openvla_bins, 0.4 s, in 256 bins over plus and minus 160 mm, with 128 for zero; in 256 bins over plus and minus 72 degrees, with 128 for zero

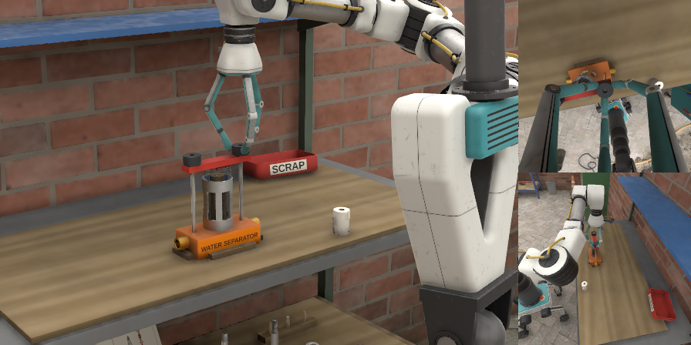R -37 -51 1679, 0 96 29, 99 3 -10, 27, tips 0 -20 198, 18 10 199, -17 10 199. Base. Camera 637, -1 -96 -29

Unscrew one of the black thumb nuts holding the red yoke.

128 128 128 128 126 127 51 128 116 131 143 138 132 113 135 132 128 128 128
